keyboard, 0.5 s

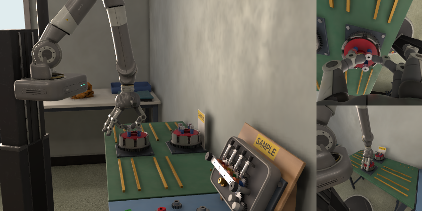R -138 477 1657, 1 100 0, -95 1 -32, 14, tips 0 -21 158, 30 100 174, 0 16 160, -30 105 172. Base. Camera 594, 0 22 98, 100 1 0

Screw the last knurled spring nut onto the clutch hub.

> a1 w1 e47 x14
